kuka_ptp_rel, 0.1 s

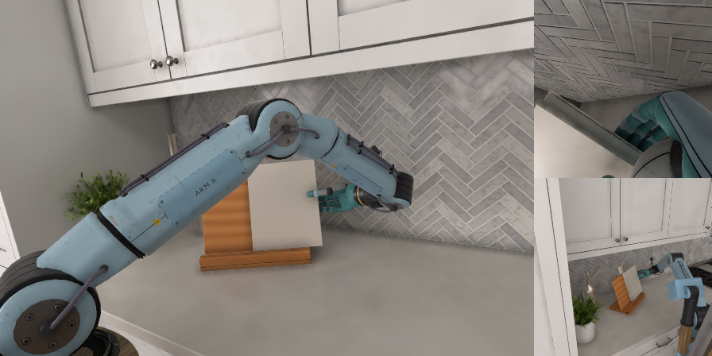R joints 24 59 -2 67 73 92 -24, 892 -130 1074, -38 92 -5, 88 34 -34, 37, tips 15 20 124, 21 72 125, 4 72 125, -12 73 122, -28 78 110. Torso joints 658. Camera 47 -578 1362, 79 56 -23, 55 -83 -11

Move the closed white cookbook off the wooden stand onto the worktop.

PTP_REL {A1 -0.04, A2 -0.15, A3 0.04, A4 0.32, A5 0.00, A6 -0.11, A7 -0.14}
GRIP(29.7)
SET_index({index_x 0.0, index_y -1.4, index_z 0.0})
SET_middle({middle_x 0.0, middle_y -1.5, middle_z 0.0})
SET_ring({ring_x 0.0, ring_y -1.5, ring_z 0.0})
SET_little({little_x 1.0, little_y -0.8, little_z 0.0})
